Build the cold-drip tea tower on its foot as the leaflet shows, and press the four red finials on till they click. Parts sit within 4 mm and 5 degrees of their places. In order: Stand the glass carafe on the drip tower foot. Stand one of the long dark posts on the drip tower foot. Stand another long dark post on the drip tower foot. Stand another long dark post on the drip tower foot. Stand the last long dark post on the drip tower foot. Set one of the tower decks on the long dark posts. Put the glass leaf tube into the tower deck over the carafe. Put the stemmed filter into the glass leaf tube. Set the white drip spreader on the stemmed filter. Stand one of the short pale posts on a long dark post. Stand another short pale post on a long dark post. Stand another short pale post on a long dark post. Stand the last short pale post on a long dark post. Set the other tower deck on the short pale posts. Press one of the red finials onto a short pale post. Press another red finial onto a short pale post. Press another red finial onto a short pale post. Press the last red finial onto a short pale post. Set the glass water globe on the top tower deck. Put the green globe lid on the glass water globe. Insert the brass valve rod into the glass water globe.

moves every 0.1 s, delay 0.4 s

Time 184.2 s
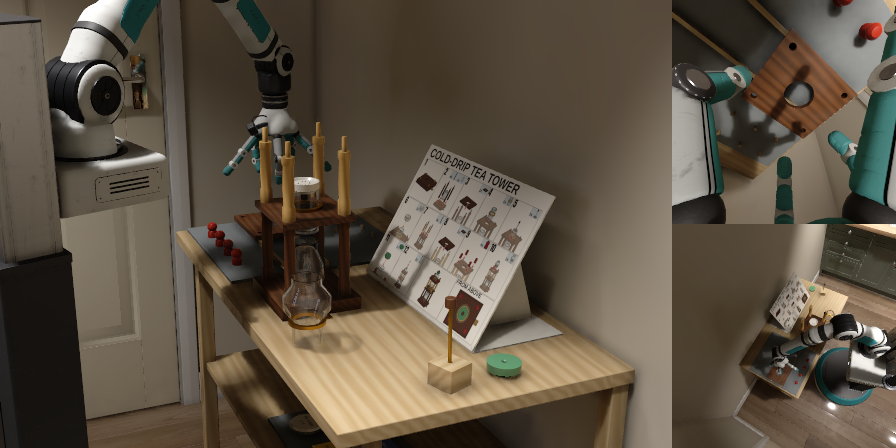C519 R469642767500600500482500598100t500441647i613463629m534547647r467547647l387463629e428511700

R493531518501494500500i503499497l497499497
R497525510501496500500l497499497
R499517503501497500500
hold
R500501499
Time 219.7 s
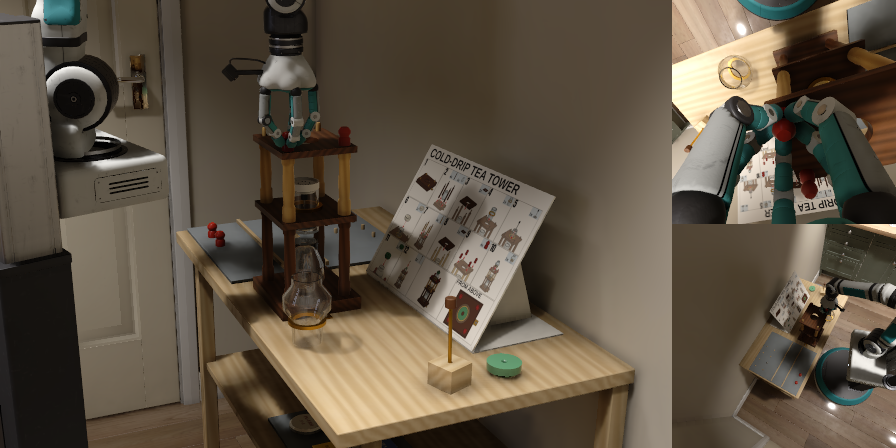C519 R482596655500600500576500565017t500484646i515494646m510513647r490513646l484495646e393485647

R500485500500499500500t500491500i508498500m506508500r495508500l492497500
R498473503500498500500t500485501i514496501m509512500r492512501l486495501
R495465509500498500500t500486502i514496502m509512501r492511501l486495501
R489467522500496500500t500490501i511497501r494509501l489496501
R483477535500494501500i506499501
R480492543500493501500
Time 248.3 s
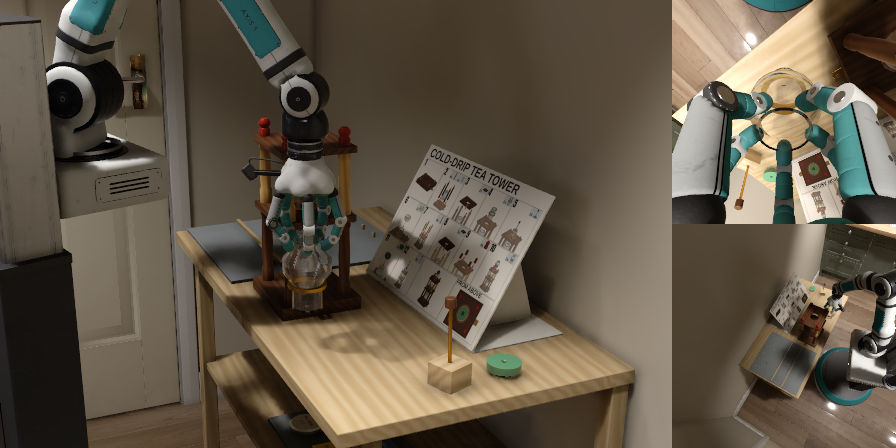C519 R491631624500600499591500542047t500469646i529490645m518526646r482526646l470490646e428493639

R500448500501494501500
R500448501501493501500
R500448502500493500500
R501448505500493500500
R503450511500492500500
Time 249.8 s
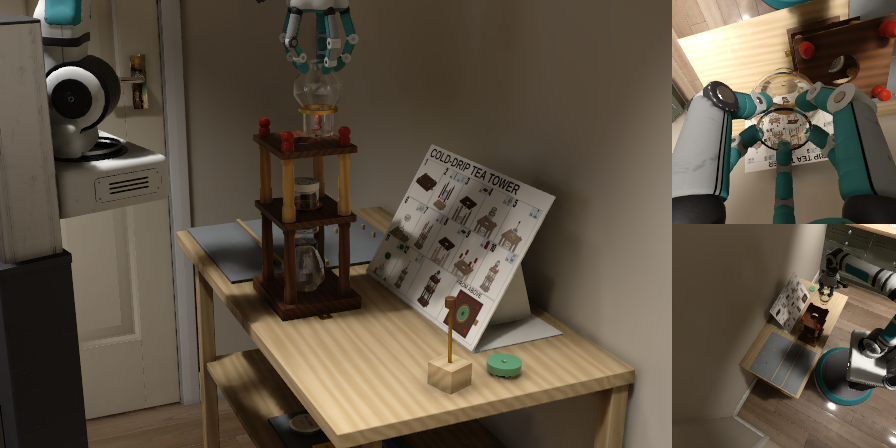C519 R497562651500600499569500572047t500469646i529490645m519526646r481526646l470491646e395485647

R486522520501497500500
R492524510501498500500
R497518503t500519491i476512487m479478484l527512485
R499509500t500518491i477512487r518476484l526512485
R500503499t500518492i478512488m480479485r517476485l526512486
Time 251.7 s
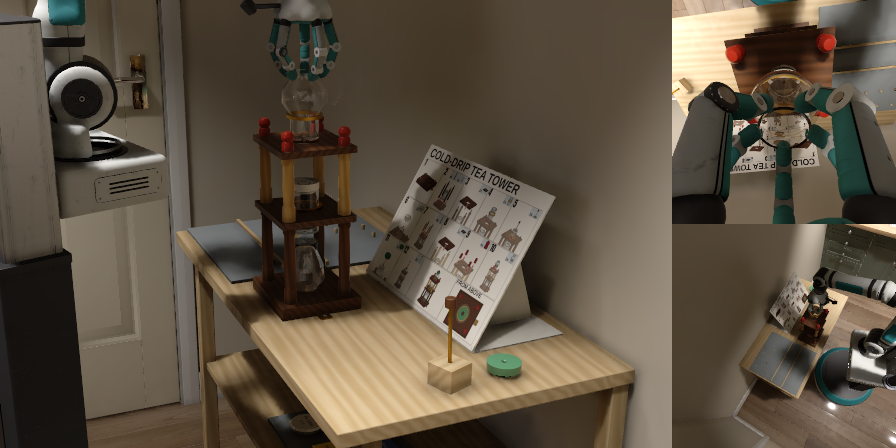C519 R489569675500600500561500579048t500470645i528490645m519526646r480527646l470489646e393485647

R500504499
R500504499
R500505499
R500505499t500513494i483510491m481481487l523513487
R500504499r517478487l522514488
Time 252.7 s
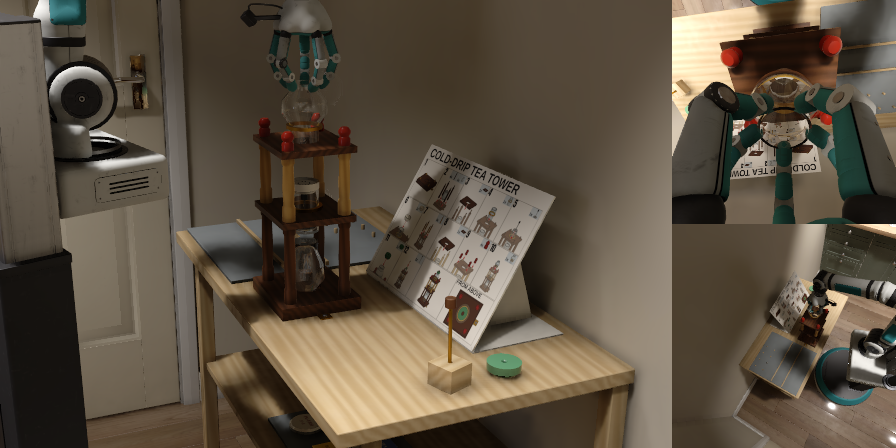C519 R489575675500600500561500579048t500470645i528490645m519526646r480527646l470490646e394485647

R499504499i486510493m482483488r516480488l520513489
R499504499t500510496i487510494m482484489r515480489l519513490
R500504499
R500504499t500509496r515481489
R500504499
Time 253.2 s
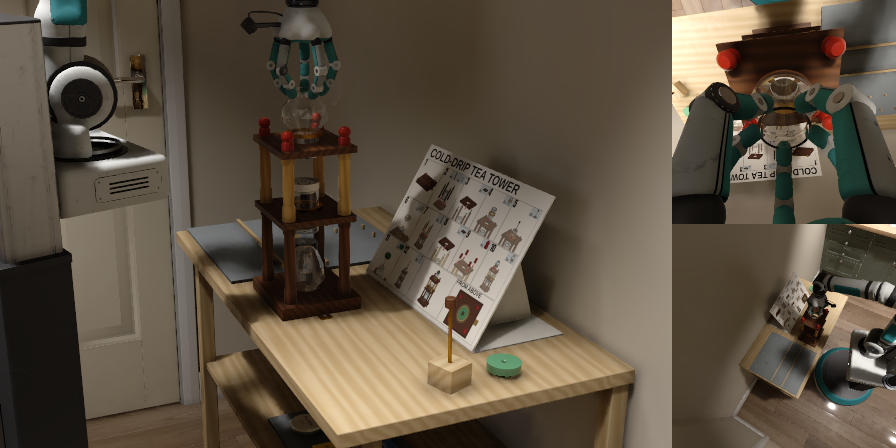C519 R489578675500600500561500579048t500470646i528491646m519526646r480527646l470490646e395485648

R500503500i488509494m483484490l518513490
hold
hold
R500499499l519514490
hold
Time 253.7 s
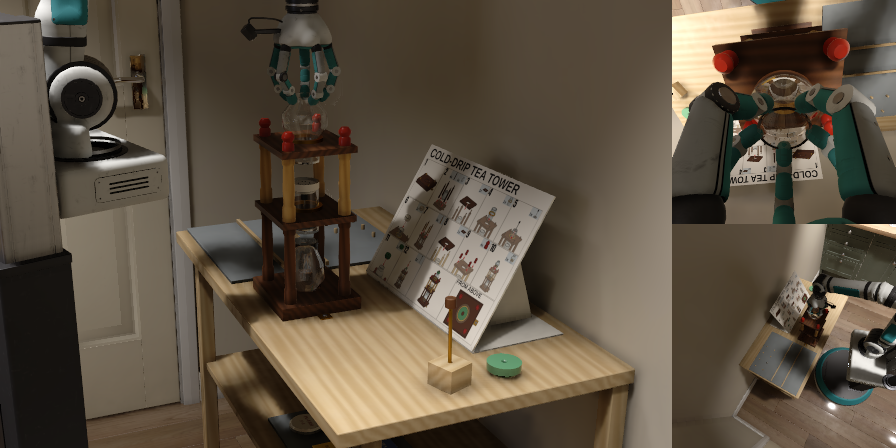C519 R489580675500600500561500579048t500470646i529491646m519527646r480527646l470490646e396485648

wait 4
R499499499t500508497m482484489l518514490
hold
hold
hold
R499500499500499500500t500504499i494505498m490492496r508490496l510507496
Rt500500499i499500500m500499500r500499500l501500500
Rt500499500i501500500m501500500r500501500l499500500
hold
Rt500499500i501500500m500500499r500500499l500501500
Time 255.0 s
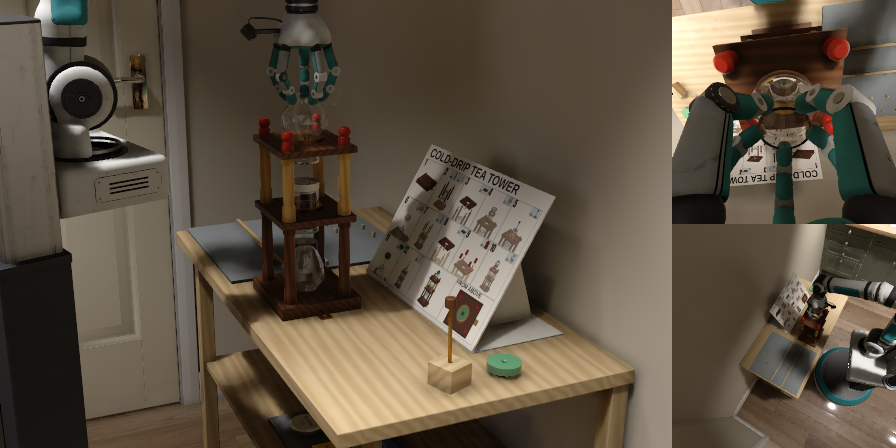C519 R489580675500600500561500579049t500470646i529491646m519527647r480528647l470490646e396486648

Rt500499500i501500500m500501500l499500500
R500499500m499500500l500501500
R500494499t500497500i503499500m502503500r499502500l496499499
R502486498t500492500i507497500m504505500r496506500l492498499
R511481491500501500500t500489500i511496500m506507499r494508500l489497499
R523481483500502500500t500487501i512496501m507508500r493509500l489496501
R534486475500503500500t500488501i512496500m507509500r494509500l490496501
R542493470500504500500t500489500i511497500m506508500r494507500l491497500
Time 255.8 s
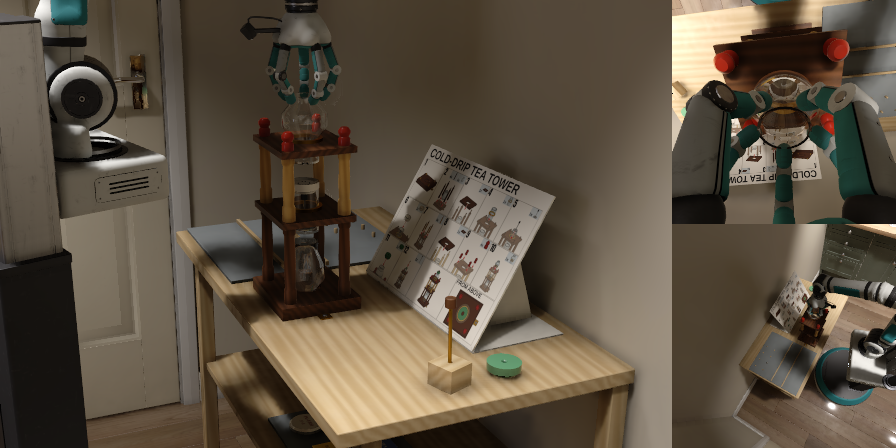C519 R489579675500600500561500579055t500467646i531490646m521529647r478530646l467489647e395486648

R541502471500504500500r497504500l494498500
R536509474500504500500i504499500
R525514481499503499500t500499500
R512516490499502499500
R504511497
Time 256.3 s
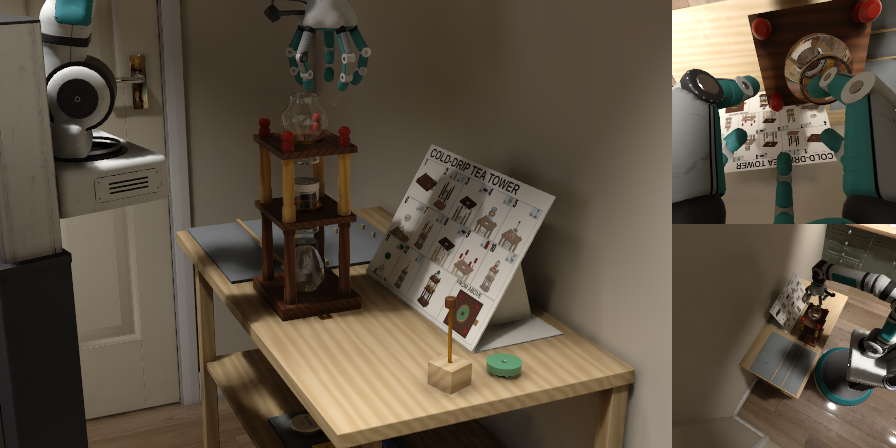C519 R503571665500600501564500577086t500449647i547485647m530541647r470542647l452484647e405486649

R500504499
hold
hold
hold
hold
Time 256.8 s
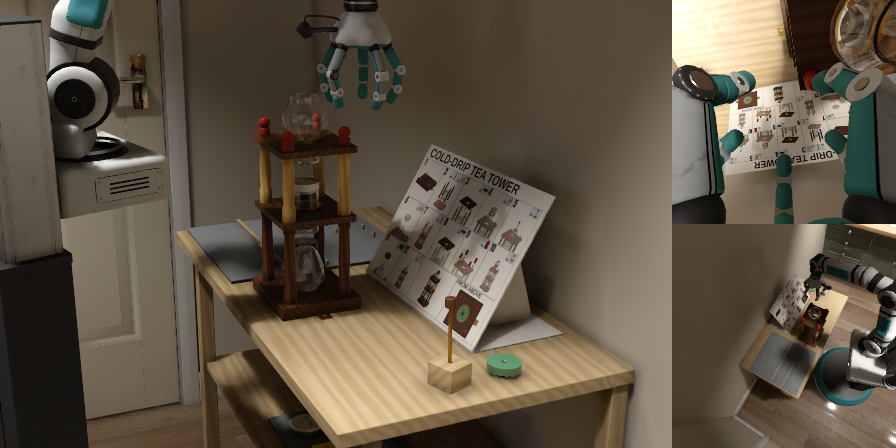C519 R515578657500600500568500574092t500446646i551484647m532543646r468544647l449483647e417488649

hold
hold
R499499500
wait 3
B499495500
B495484500
R500500497 B491471500
B489461500
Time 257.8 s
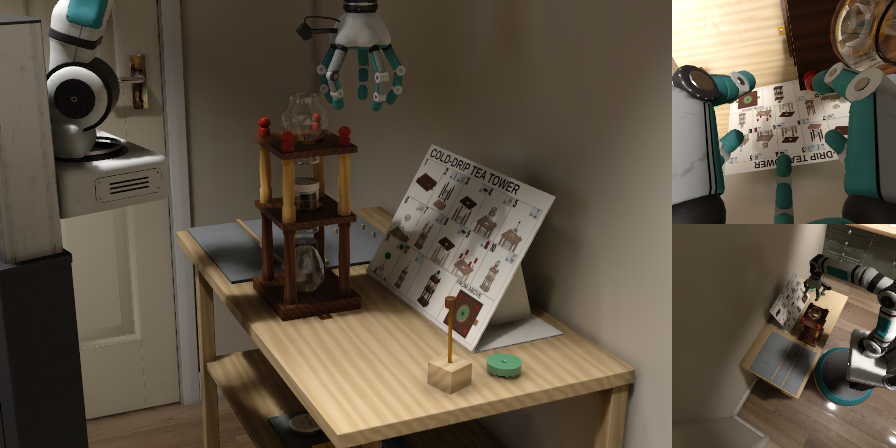C519 R514578657500600500568500574092t500446646i551484647m532543646r468544647l449483647e417488649

B488456500
B488457500
B489464500
B492475500
B497488500
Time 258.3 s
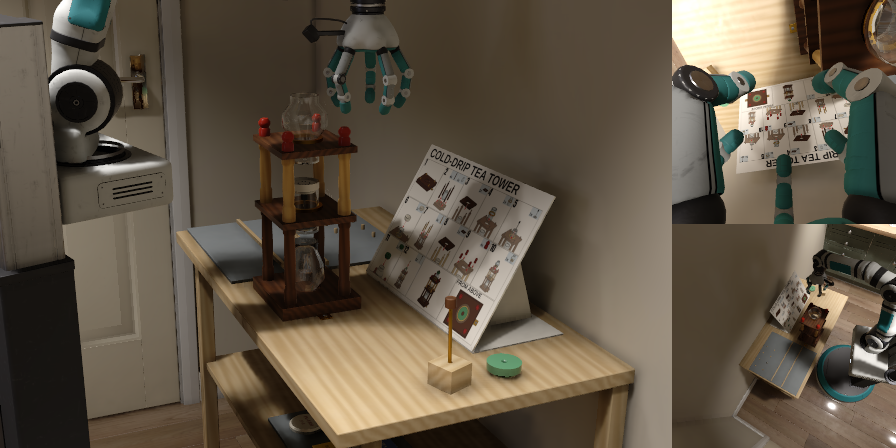C519 R519578646500600500568500574092t500446646i551484647m532543646r468544647l449483647e421488638

hold
hold
hold
hold
hold
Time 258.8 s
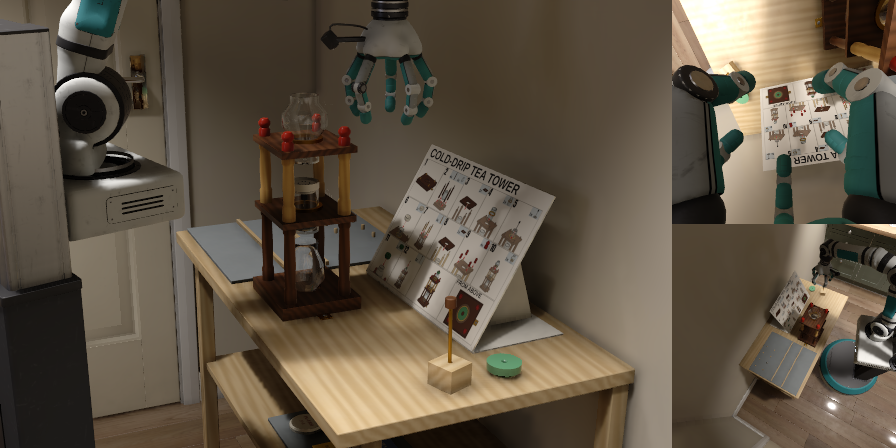C519 R525578629500600500568500574092t500446646i551484647m532543646r468544647l449483647e427488622

hold
hold
R504505496500501500500
R510513492500502500500
R517521487500503500500
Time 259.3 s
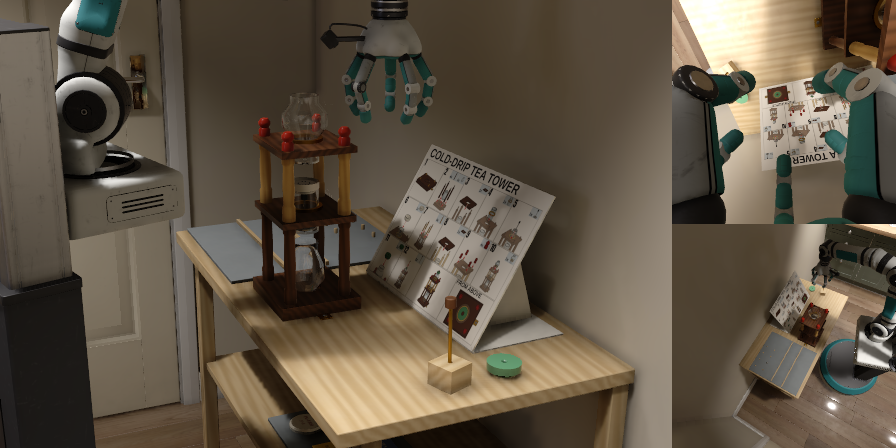C519 R525578630500600500568500574092t500446646i551484647m532543646r468544647l449483647e427488622

R523528483500504500500
R528534479500505500500
R530537478500506499500
R530538477500508499500
R530538477500509499500
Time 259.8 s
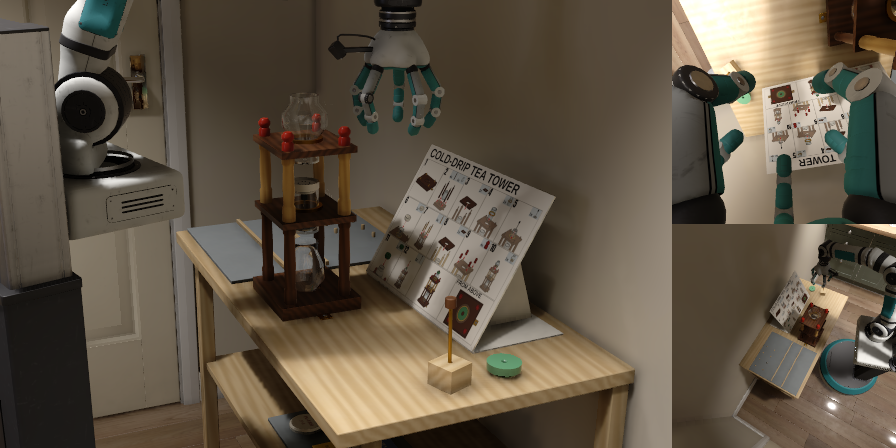C519 R530584627500600500570500572092t500446646i551484647m532543646r468544647l449483647e433490622

R531538477500509499500
R531538478500509499500
R531538478499510499500
R529538478499510499500
R527540479500509499500
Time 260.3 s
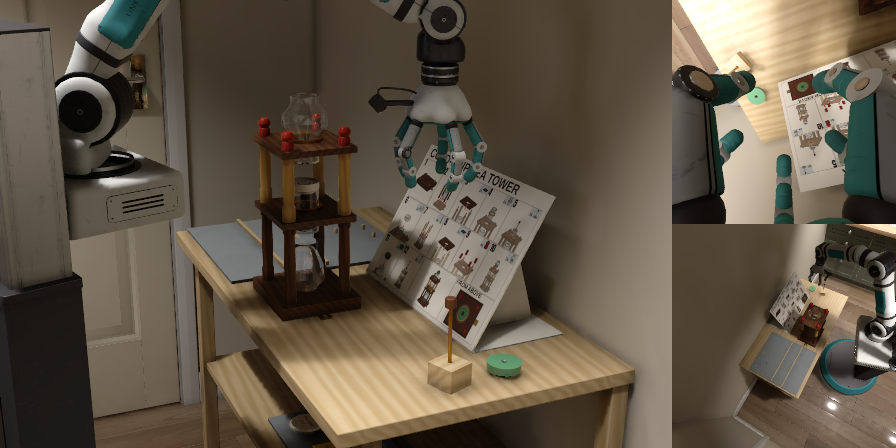C519 R546604615500600500579500562092t500446646i551484647m532543646r468544647l449483647e454500619

R526543481500509499500
R522546484500509499500
R518548487500509499500
R513550490500508499500
R509551493499507499500
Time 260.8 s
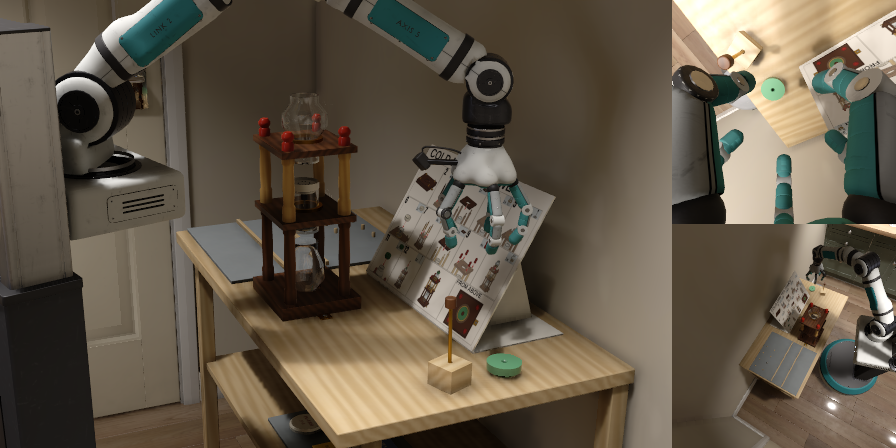C519 R563626603499600500588500547092t500446646i551484647m532543646r468544647l449483647e473518613

R504548497499506499500
R501543499500505499500
R500532500500504499500
R499521500
R499509501
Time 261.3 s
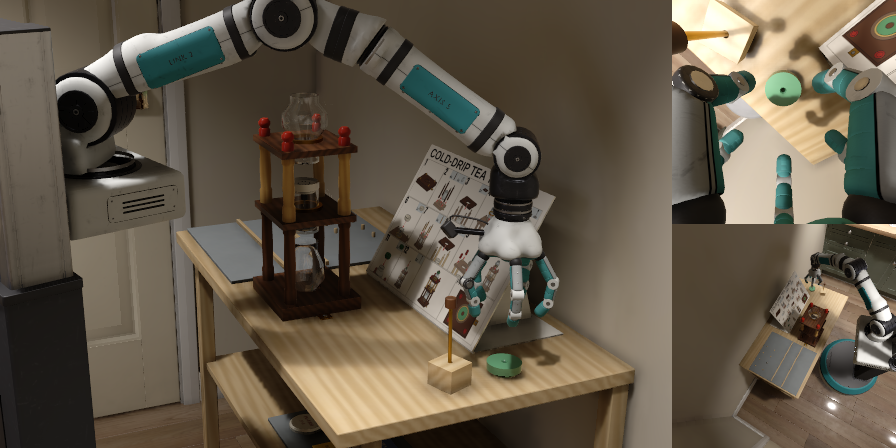C519 R573654596499600500594501533092t500446646i551484647m532543646r468544647l449483647e486540609

hold
R499499500
hold
Rt500502500i498500500m499499500r501499500l502501500
R498502500t500505500i495501500m497496500r503496500l505502500
